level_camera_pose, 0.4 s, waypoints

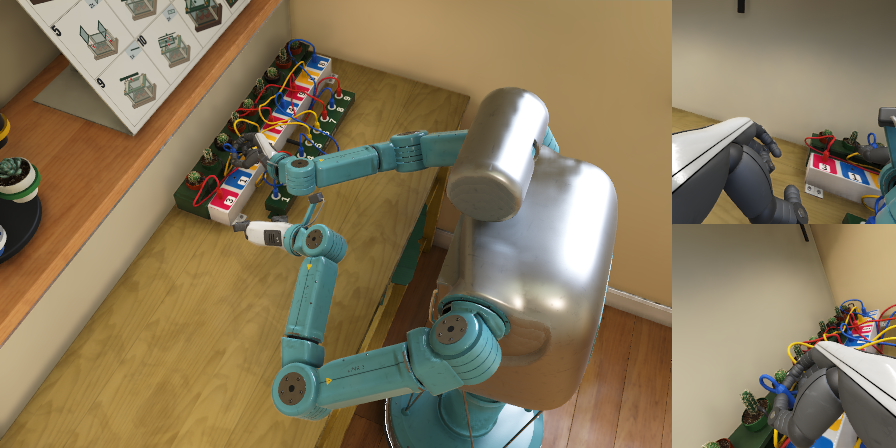R -256 1115 1012, -92 38 8, 7 -5 100, 0, tips 18 36 105, 18 57 108, 7 45 62. L -165 1094 794, -21 63 75, 97 7 22, 27, tips 16 -18 106, 16 -76 107, 6 -44 74. Base. Camera 2035, 0 81 58, 100 0 0
R436779503408538508507495600000t500500500i500500500m500500500 L459774449479563575597507522027t500500500i500500500m500500500 B500500500

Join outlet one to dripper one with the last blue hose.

R435779502408537508506495600000t500509496i502490495m500500499 L454774425482577562598512515027t501500500i501500500
